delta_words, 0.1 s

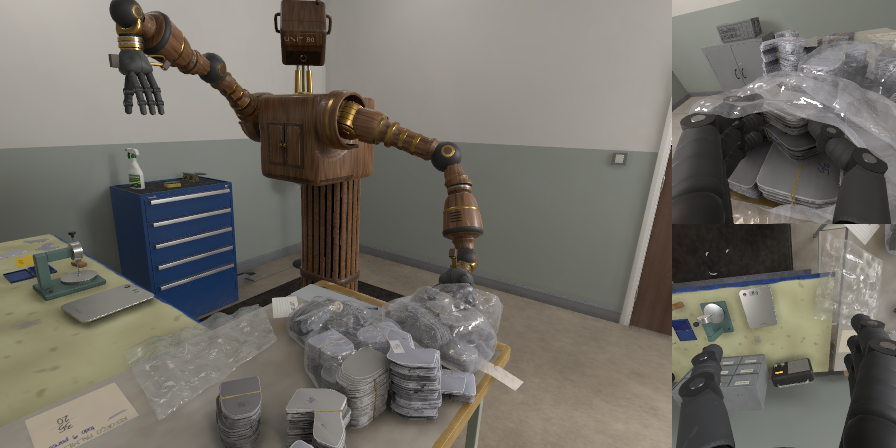R -533 -16 1103, 1 100 2, 76 1 -65, 126, tips 0 -75 145, 23 74 147, 0 74 147, -23 74 147. L 287 456 905, -47 18 -86, -83 23 50, 47, tips 0 35 145, 23 -29 147, 0 -30 147, -23 -30 147. Camera 547, 0 26 96, 100 -1 0

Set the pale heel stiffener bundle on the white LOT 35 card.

R down 2 tipaway 0 L left 2 near 3 tipaway 0 close 1t500500500i500499500m500500500r500500500
